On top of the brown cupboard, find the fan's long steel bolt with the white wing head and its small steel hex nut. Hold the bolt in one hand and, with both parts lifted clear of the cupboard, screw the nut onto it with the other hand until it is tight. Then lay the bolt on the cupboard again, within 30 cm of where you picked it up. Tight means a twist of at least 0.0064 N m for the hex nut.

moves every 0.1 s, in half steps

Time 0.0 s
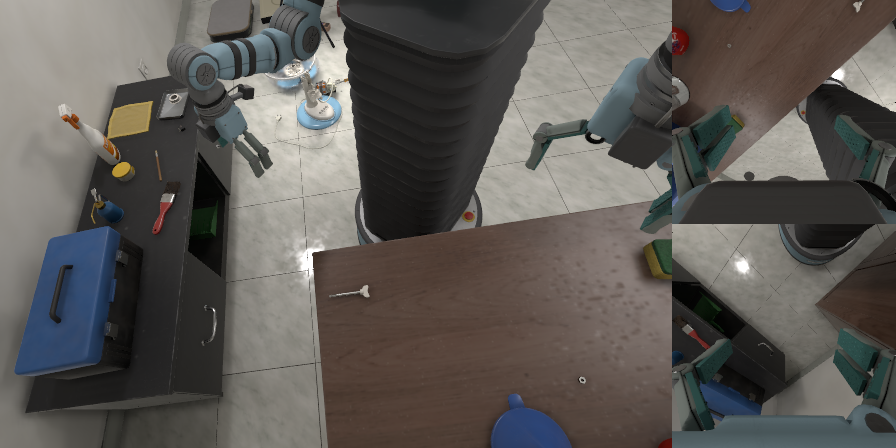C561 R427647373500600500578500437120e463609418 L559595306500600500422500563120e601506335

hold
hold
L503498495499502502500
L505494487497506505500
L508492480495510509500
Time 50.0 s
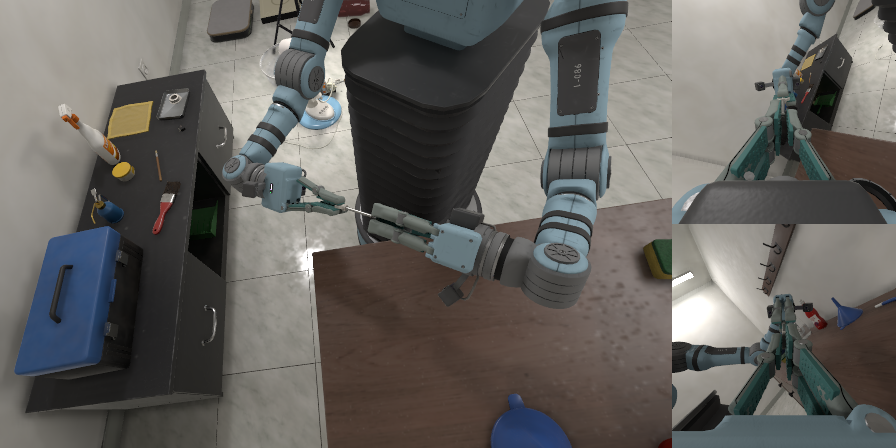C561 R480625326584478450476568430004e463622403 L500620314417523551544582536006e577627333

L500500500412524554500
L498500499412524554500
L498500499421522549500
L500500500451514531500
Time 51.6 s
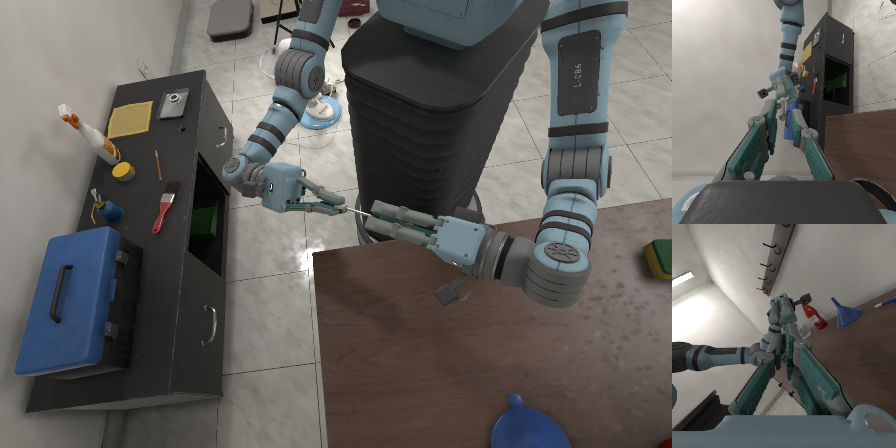C561 R480625326584478450476568430004e463622403 L500620314416523550539589525018e578627333

L499498502588478446500
L500498500588478446500
L502498501585476447500
L501498503589476444500
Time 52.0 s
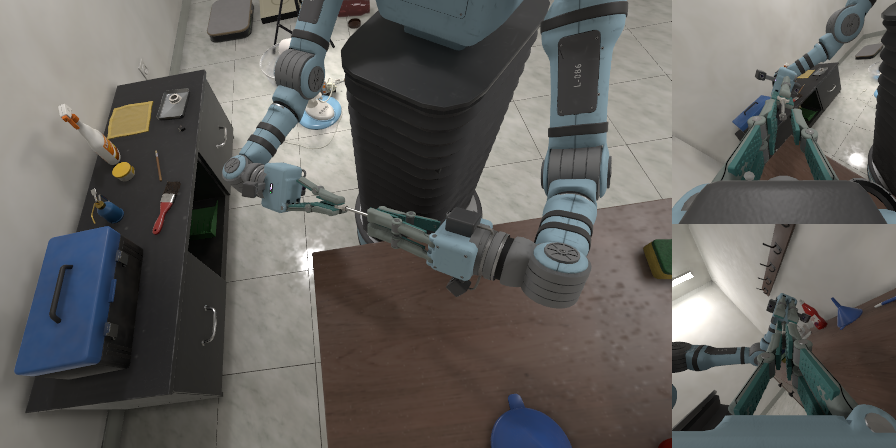C561 R480625326584478450476568430004e463622403 L500620314417522550555533577018e578627333

L499498502588476446500
L500498500588476446500
L500498500586478445500
L500498500589476444500
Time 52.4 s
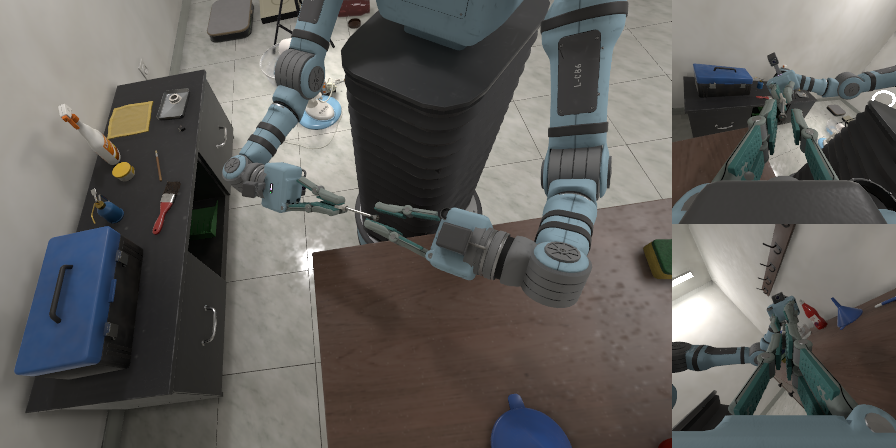C561 R480625326584478450476568430004e463622403 L500620314417523551537456581018e577627333

L500498500587476448500
L500498500585476447500
L498500499585478447500
L498500499587478448500
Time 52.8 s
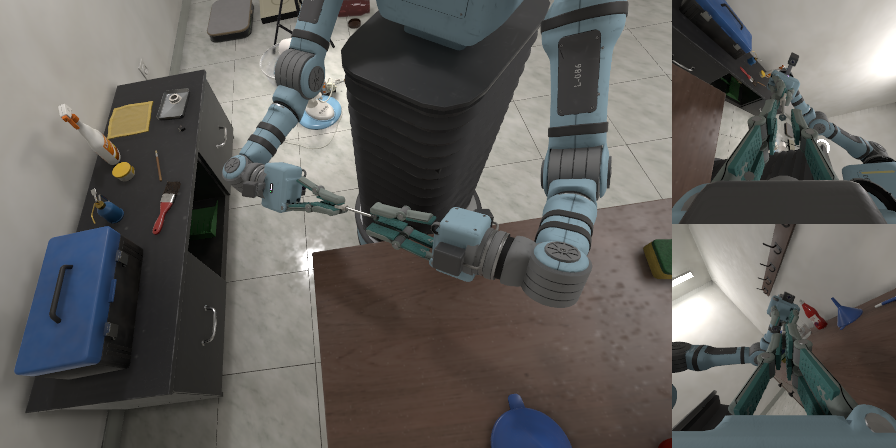C561 R480625326584478450476568430004e463622403 L500620314417522550498407537018e577627333

L500500500589476444500
L500498500589476444500
L500500500588476446500
L500500500588476446500
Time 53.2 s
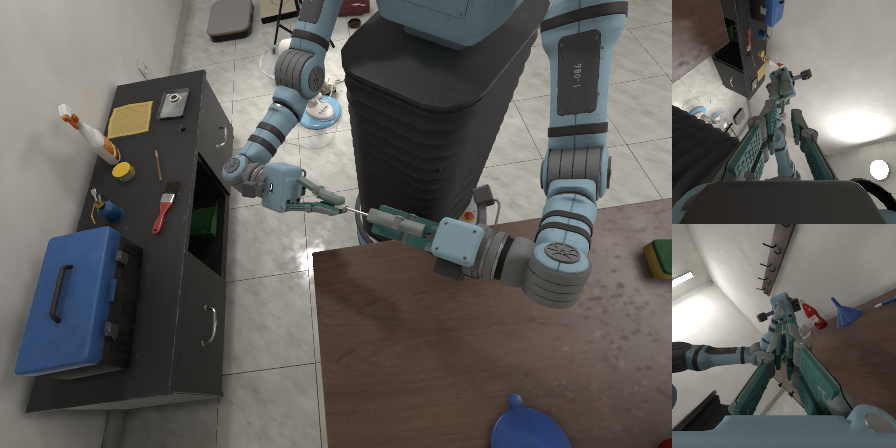C561 R480625326584478450476568430004e463622403 L500620313416522550458415469018e577627333

L500500500588476446500
L498500499586476445500
L500502500585476447500
L500502500587476448500
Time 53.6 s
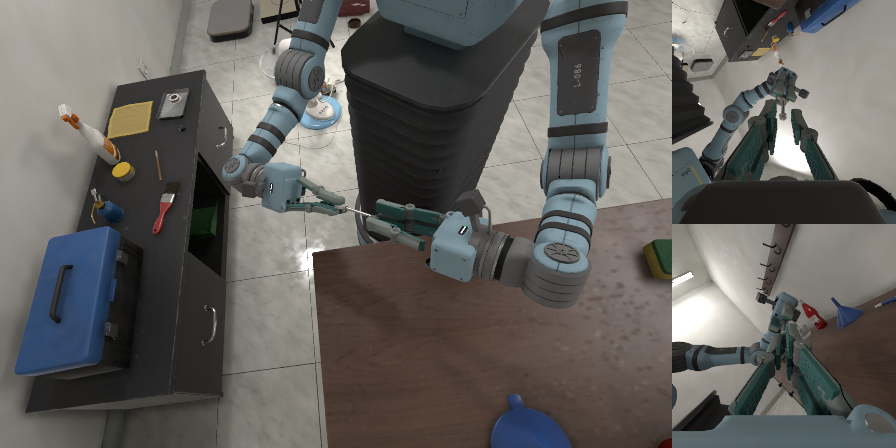C561 R480625326584478450476568430004e463622403 L499620313416523550445466424018e577627333

L500500500588476446500
L500500500580478449500
L500500500549488471500
L499500502518496491500
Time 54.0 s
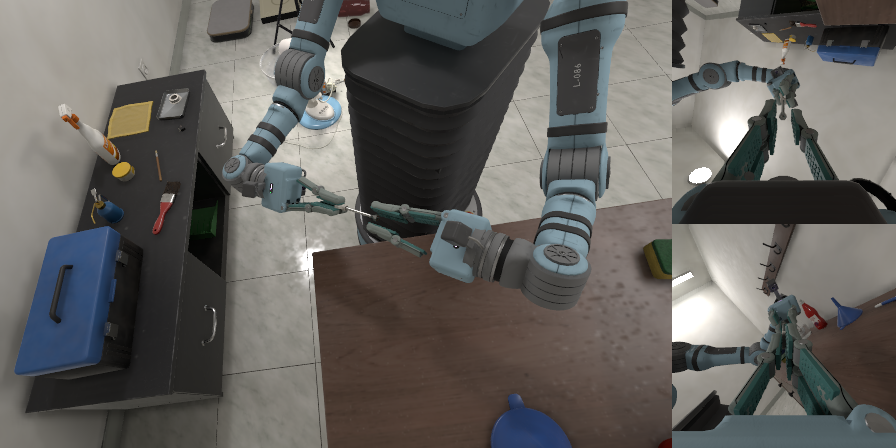C561 R480625326584478450476568430004e463622403 L499620313417522550457530415018e577627333

hold
hold
L502500501498500499488
hold
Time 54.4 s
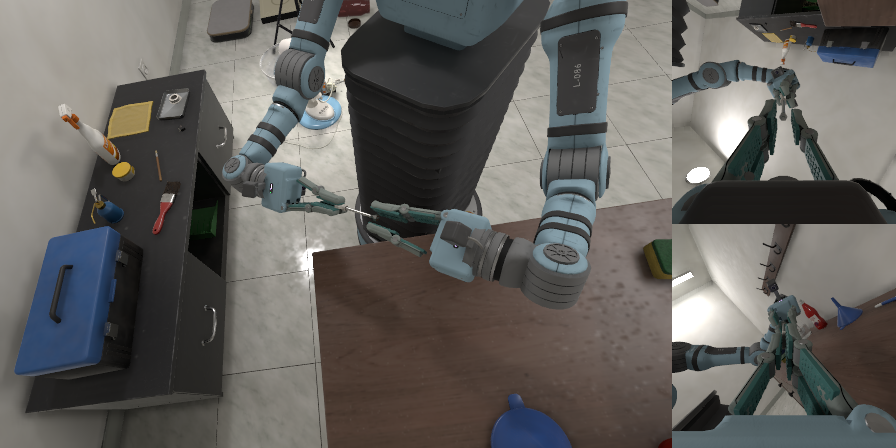C561 R480625326584478450476568430004e463622403 L500620313417523550457530415015e577627333

hold
hold
L500500500494502504500
L500498500463510524500
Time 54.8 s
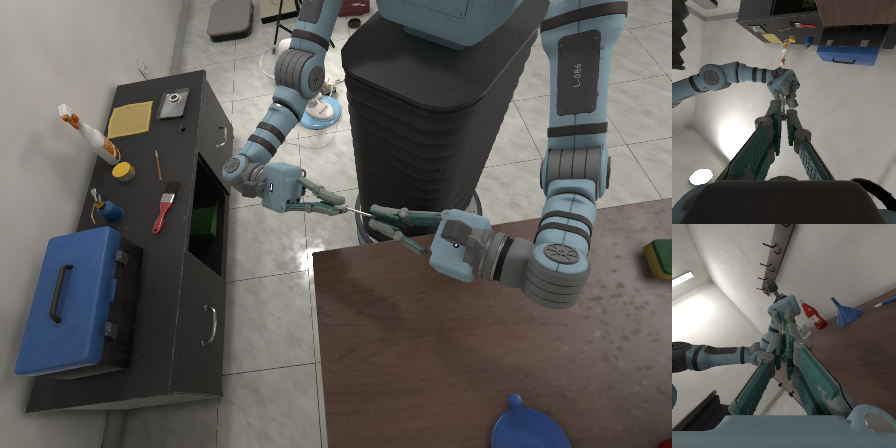C561 R480625326584478450476568430004e463622403 L500620313417523550455523414006e577627333

L500498500431520543500
L500498500415522551500
L499498502414524555500
L499498502414524555500
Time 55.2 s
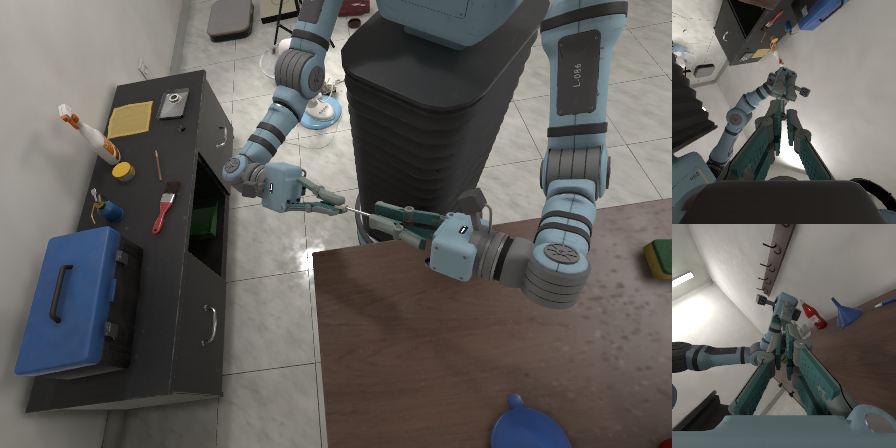C561 R480625326584478450476568430004e463622403 L499620313417522550446451432006e577627333

L500498500415524553500
L502498501412524554500
L501498503411524556500
L501500503412524554500
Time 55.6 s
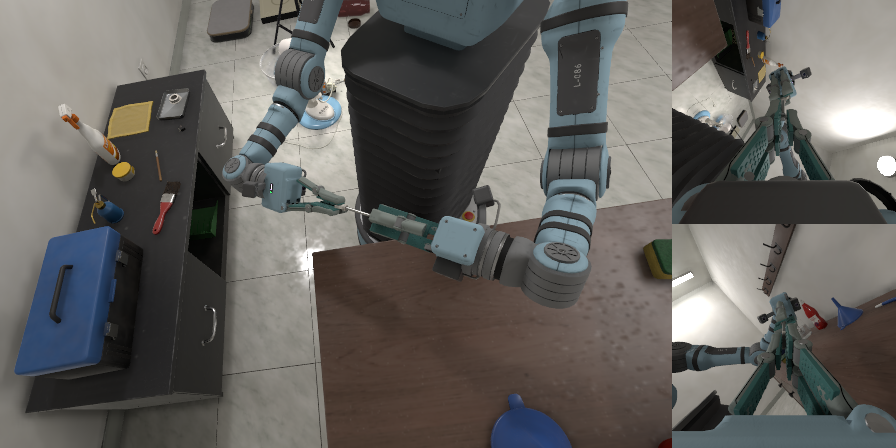C561 R480625326584478450476568430004e463622403 L500620314417522550469406490006e577627333

L499500502414524555500
L500500500412524554500
L502500501412522554500
L502500501411524556500
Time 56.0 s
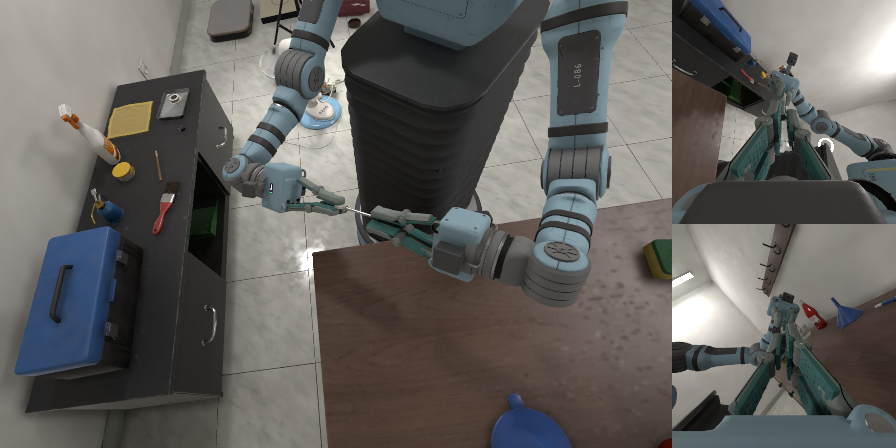C561 R480625326584478450476568430004e463622403 L500620314416522550511417555006e577627333

L502500501412524554500
L500500500412524554500
L499500502412524554500
L499500502415524553500
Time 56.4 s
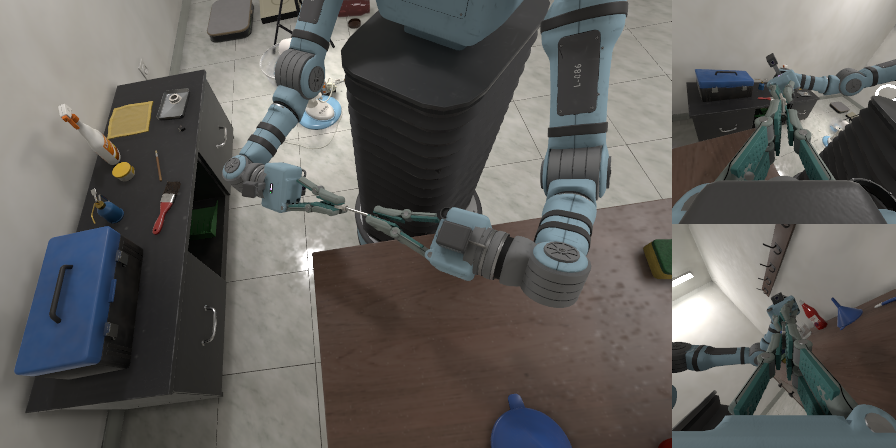C561 R480625326583478450476568430004e463622404 L500620314417523551547480586006e577627333

L500500500411524556500
L500502500414524555500
L500502500415524553500
L500500500412524554500
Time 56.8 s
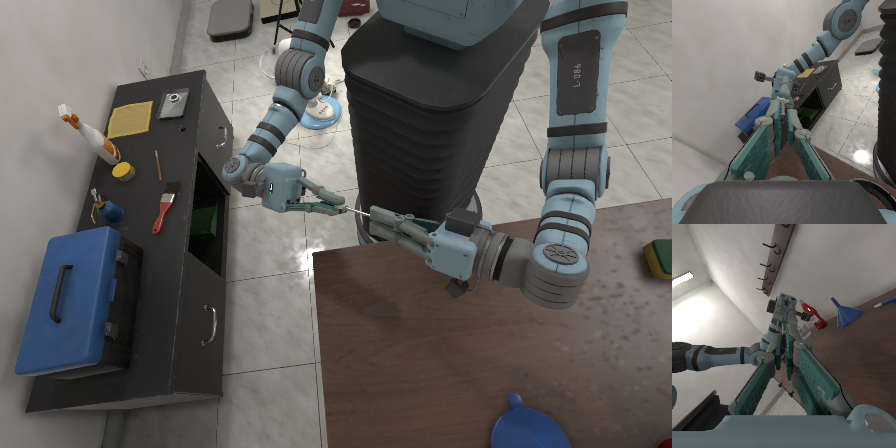C561 R480625326583478450476568430004e463622404 L500620314417523551554555564006e577627333

L500500500412522554500
L500500500414522555500
L500500500414524555500
L500500500412524554500
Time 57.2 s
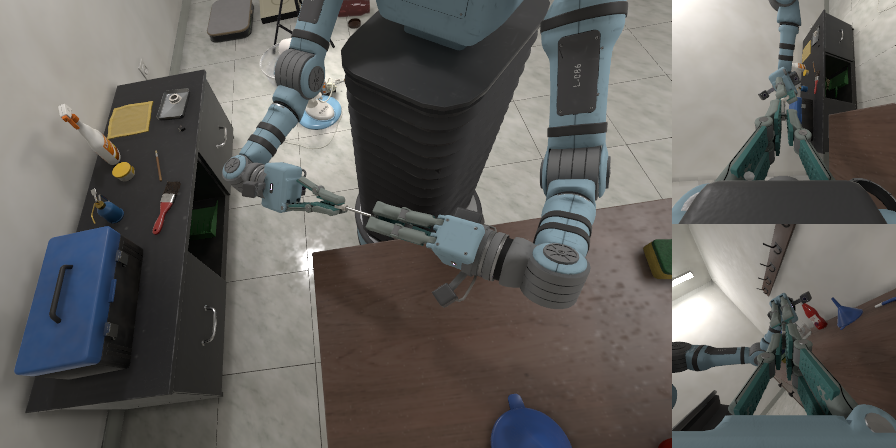C561 R480625326584478450476568430004e463622403 L500620314417522551532594511006e577627333

L498500499419522548500
L500500500448514532500
L500500500483504511500
hold
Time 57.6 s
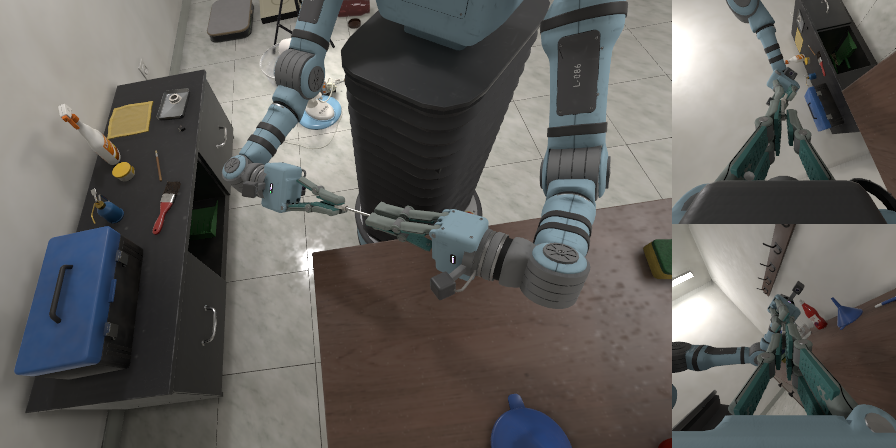C561 R480625326584478450476568430004e463622403 L500620313417523550508595471006e577627333

hold
L500500500500500500512
hold
hold
hold
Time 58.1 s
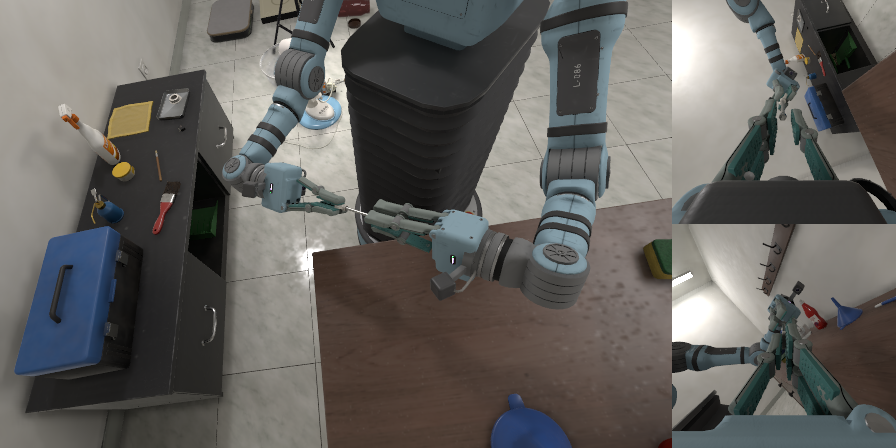C561 R480625326584478450476568430004e463622403 L500620313417523550508595471018e577627333

L500498500506498496500
L501498503539490477500
L501500503572482456500
L502500501585478447500
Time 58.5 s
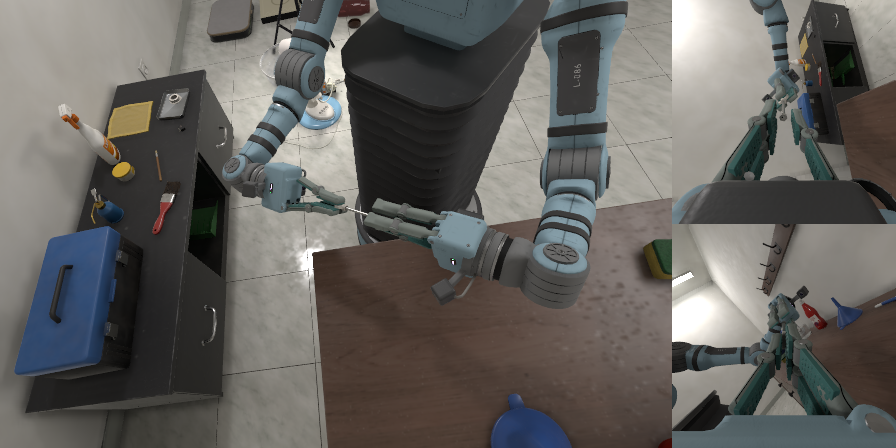C561 R480625326584478450476568430004e463622403 L500620314417522551526597499018e577627333

L500498500586476445500
L499498502585476447500
L501500503588476446500
L501500503588476446500
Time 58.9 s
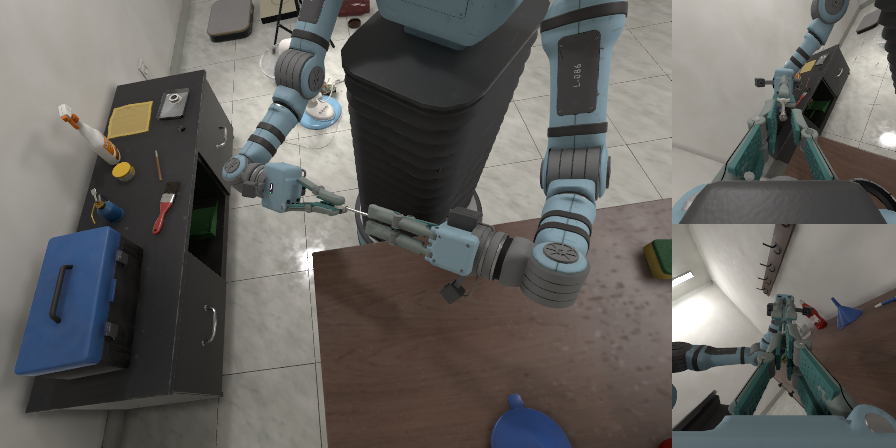C561 R480625326584478450476568430004e463622403 L500620314417522550553558562018e577627333

L500498500586476445500
L500498500585478447500
L500498500587478448500
L500498500585476447500
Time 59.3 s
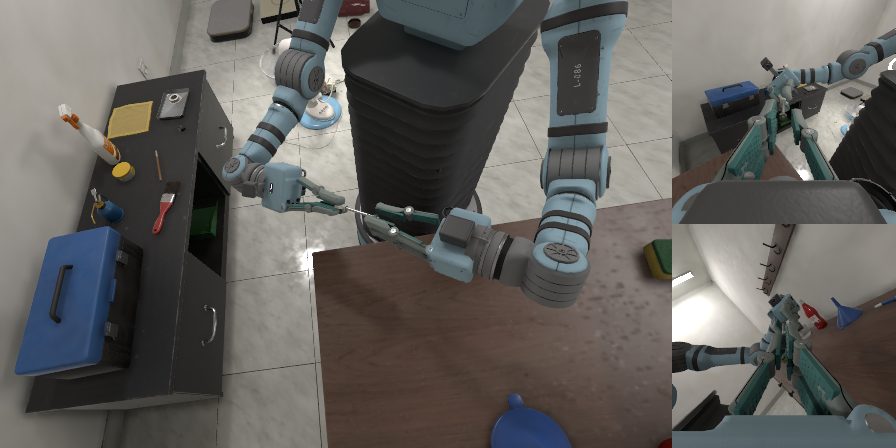C561 R480625326584478450476568430004e463622403 L500620314417522551548484586018e577627333

L500498500588476446500
L500498500588476446500
L500498500589476444500
L500498500588476446500
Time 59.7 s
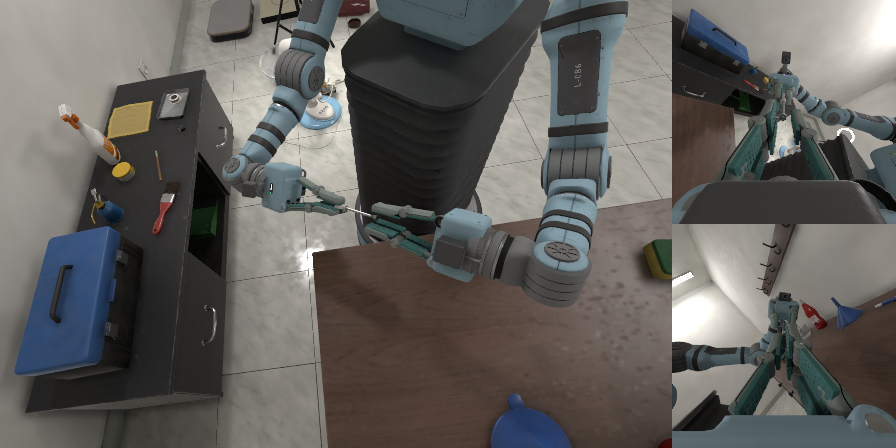C561 R480625326584478450476568430004e463622403 L500620314416522550513419558018e578627333

L498500499587478448500
L498500499588478446500
L500498500589476444500
L499500502586476445500
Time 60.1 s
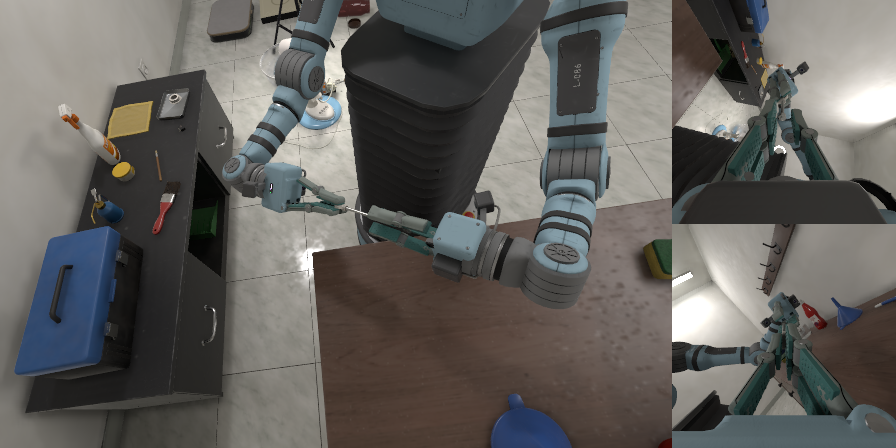C561 R480625326584478450476568430004e463622403 L499619313416522550471405493018e577627333

L500500500585476447500
L500500500588476446500
L500502500588476446500
L498502499588476446500
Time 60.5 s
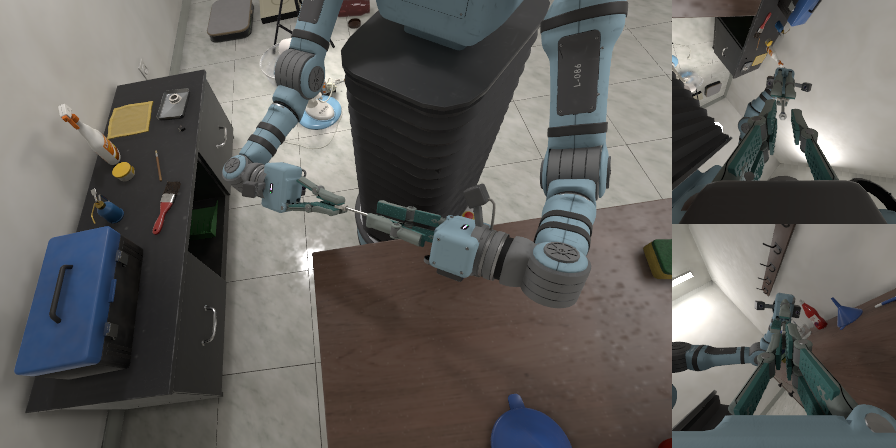C561 R480625326584478450476568430004e463622403 L499620313416523550446448433018e577627333

L500500500586476445500
L500500500588476446500
L500500500582478450500
L500500500552486468500
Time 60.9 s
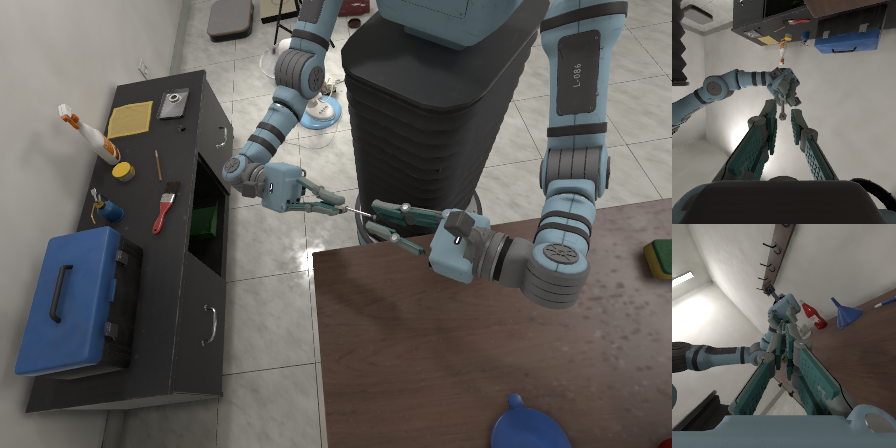C561 R480625326584478450476568430004e463622403 L499620313416523550452513413018e577627333

hold
hold
hold
L501500503500500500488
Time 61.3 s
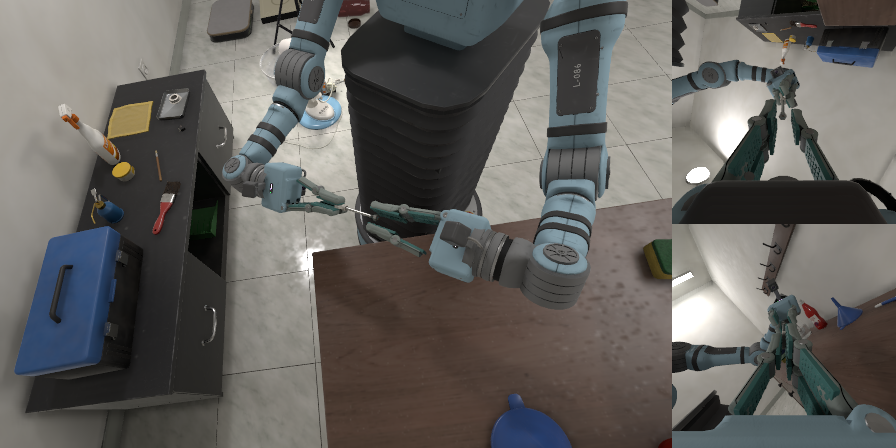C561 R480625326584478450476568430004e463622403 L499620313417523550457530415018e577627333

hold
L500500500
hold
L500500500480506512500
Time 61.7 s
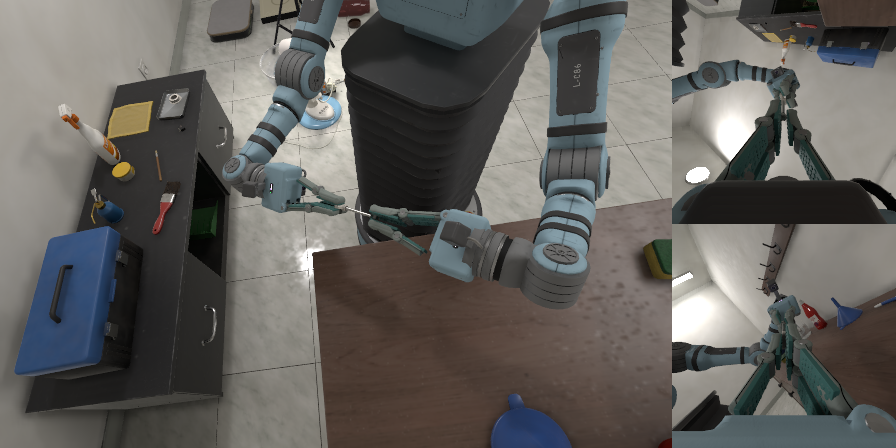C561 R480625326584478450476568431004e463622403 L499620313417523550456528415006e577627333

L500498500444516534500
L500498500419522548500
L500498500412524554500
L502498501411524556500
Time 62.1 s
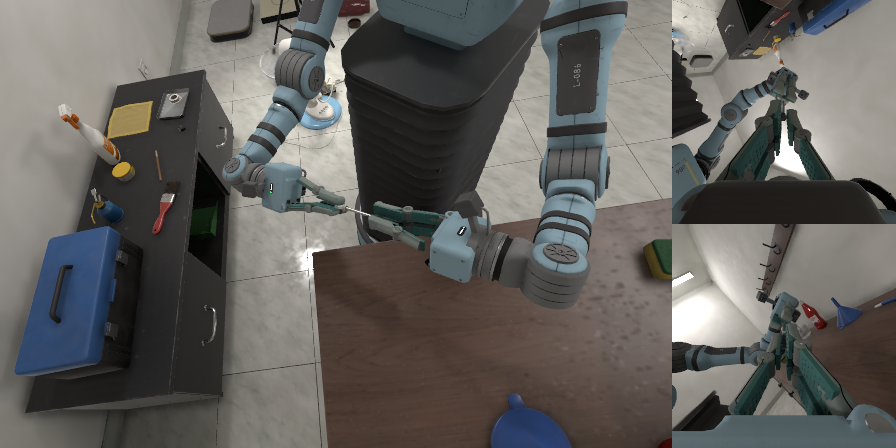C561 R480625326583478450476568430004e463622403 L499620313417523550445461426006e577627333

L502498501411524556500
L502498501412524554500
L499500502415524553500
L499500502412524554500
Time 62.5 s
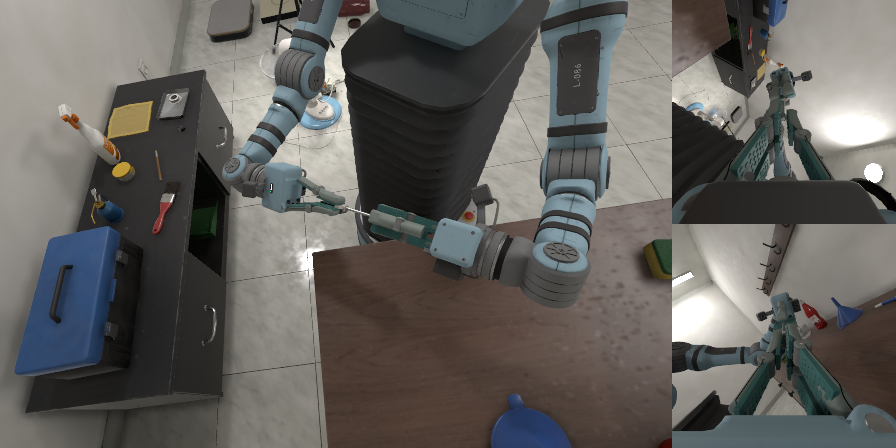C561 R480625326584478450476568430004e463622403 L499620313417523550464408482006e577627333

L502500501412524554500
L502500501414524555500
L502500501411524556500
L501500503412524554500
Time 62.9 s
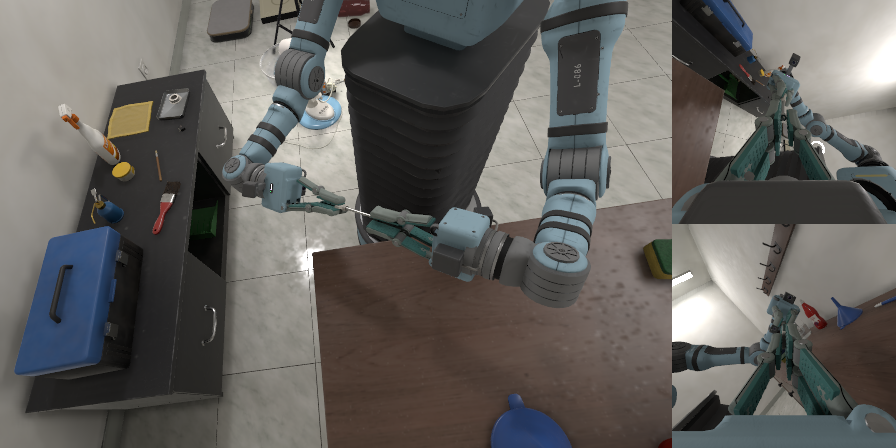C561 R480625326584478450476568431004e463622403 L500620314416522550500409540006e577627333

L501500503412524554500
L500500500415524553500
L500500500412524554500
L502500501412524554500
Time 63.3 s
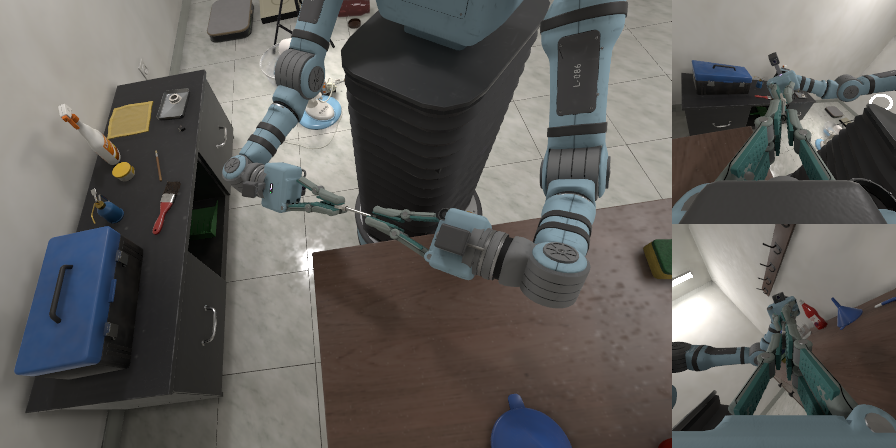C561 R480625326584478450476568430004e463622403 L500620314417522551544470585006e577627333

L502500501414524555500
L500500500411524556500
L500500500414522555500
L500502500414522555500
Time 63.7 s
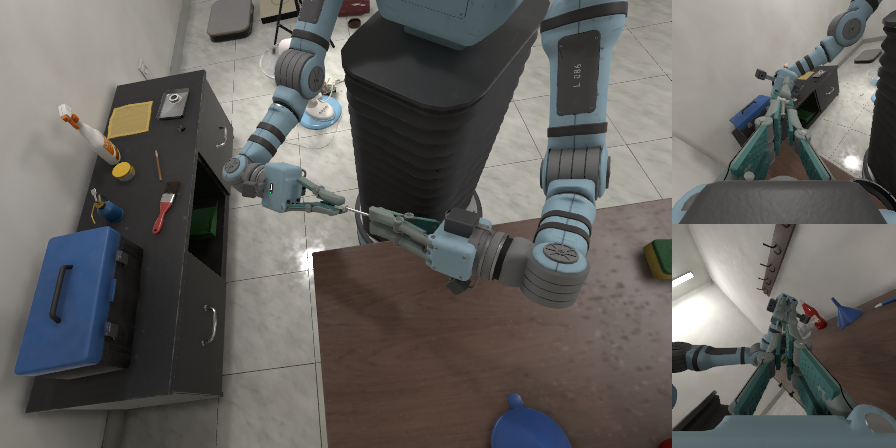C561 R480625326584478450476568430004e463622403 L500620314417522551554547569006e577627333

L500502500412524554500
L500500500413524552500
L500500500412524554500
L500500500412524554500
